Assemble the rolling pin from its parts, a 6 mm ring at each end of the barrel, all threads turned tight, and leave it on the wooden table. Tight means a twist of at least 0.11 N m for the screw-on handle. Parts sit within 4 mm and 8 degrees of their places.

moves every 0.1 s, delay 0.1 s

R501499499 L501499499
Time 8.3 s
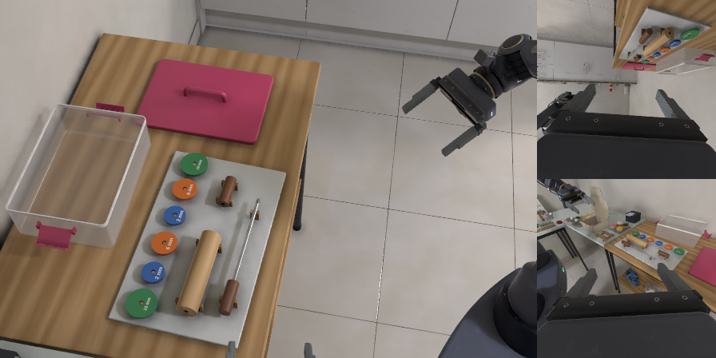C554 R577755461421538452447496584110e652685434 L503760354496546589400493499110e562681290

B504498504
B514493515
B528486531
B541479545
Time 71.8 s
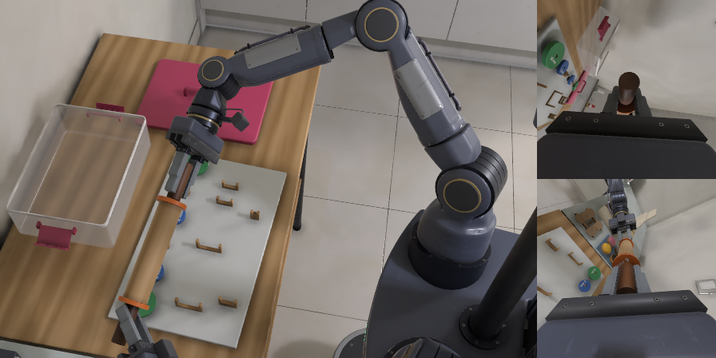C554 R460756424468537413446417485025e553708485 L440777377453493588465410474025e521773269

R501499501481522449500
R501499500481522449500
R501499500481522449500
R501499500481522448500
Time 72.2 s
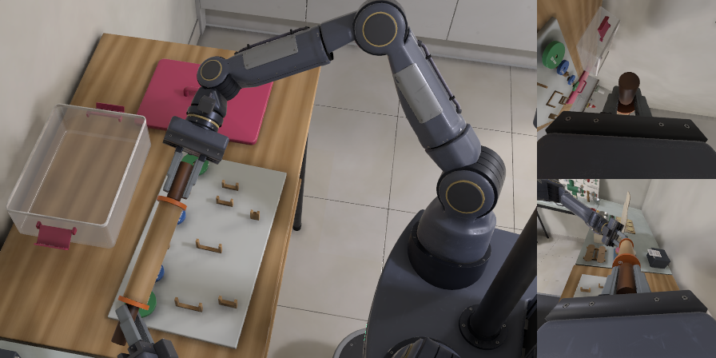C554 R460756424468537413406476525025e552705480 L440777378453493588465410474025e521773269

R501499500481522448500
R501499500481522449500
R502500500481522448500
R502500500481522448500
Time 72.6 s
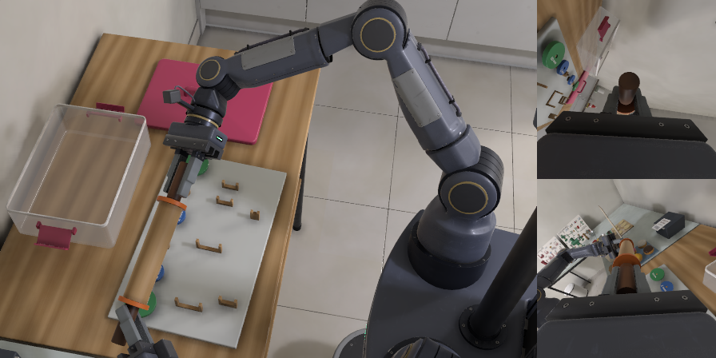C554 R459756424468537413435559549025e550702474 L440777377453493588465410474025e521773269

R501499500481522448500
R501499500482520452500
R501499500488514468500
hold
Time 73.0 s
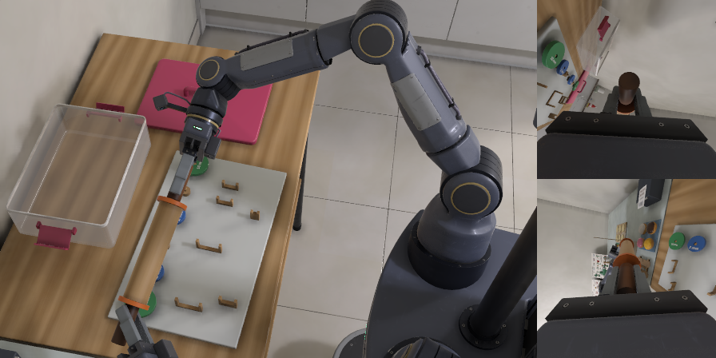C554 R459756424468537413497592540025e549701471 L440777377453493588465410474025e521773269

R502499501499501498500
hold
hold
R501499500500500500510
R501499500500500500509
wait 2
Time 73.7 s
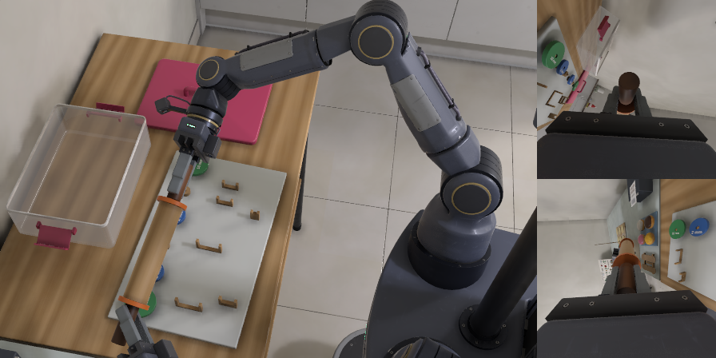C554 R459756424468537413509593536025e549700470 L440777377453493588465410474025e521773269

hold
hold
R502500501501499504500
R502500501507491520500
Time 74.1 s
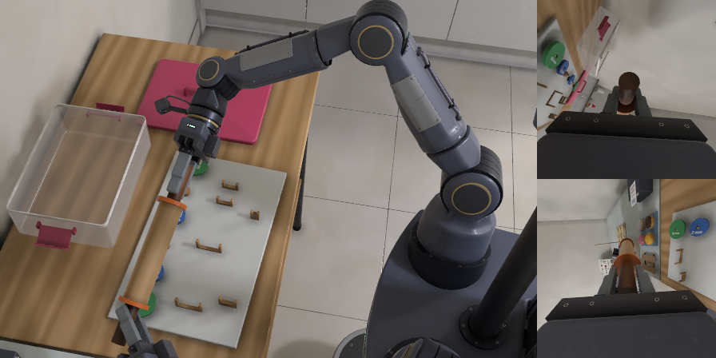C554 R459756424468537413508593537034e549700471 L440777377453493588465410474025e521773269

R501499501514483539500
R501499500518479549500
R501499500519479552500
R502499500519479552500
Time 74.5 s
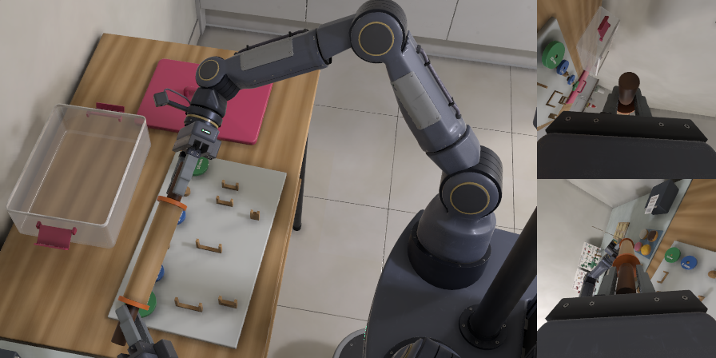C554 R459756424468537413444567549034e550702474 L440777377453493588465410474025e521773269

R502499501519479551500
R501499501519478552500
R501499501519477553500
R501499501519478553500
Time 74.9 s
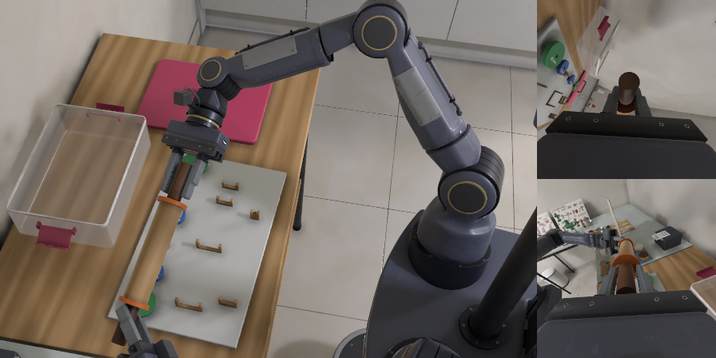C554 R459756424467537413406498534034e551704478 L440777377453493588465410474025e521773269

R502499500520478552500e502510514
R502499500520478552500
R501499501519478553500
R501499501519478551500
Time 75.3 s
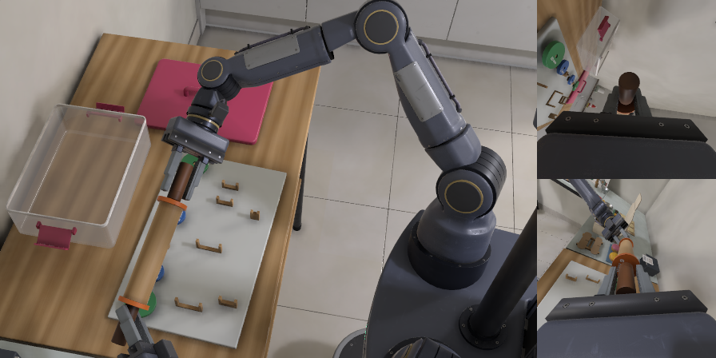C554 R459756424467537413423436502034e552707482 L440777377453493588465410474025e521773269

R501500500519478552500
R502499500519478553500
R502500500519478553500
R501499500519478551500
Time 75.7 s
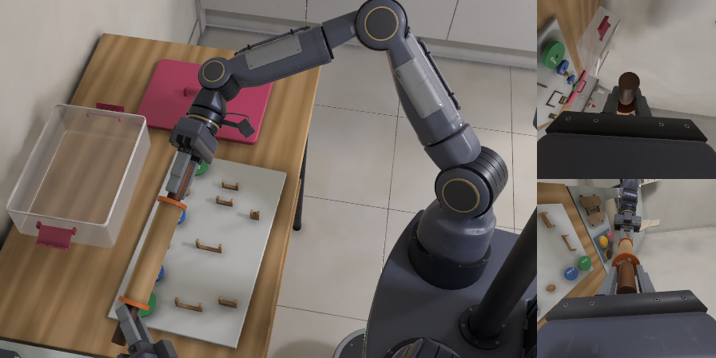C554 R459756424467536413490407465034e553711487 L440777377453493588465410474025e521773269

R501499500520478552500
R501499501519479551500
R502499501519479551500
R502499500519478552500
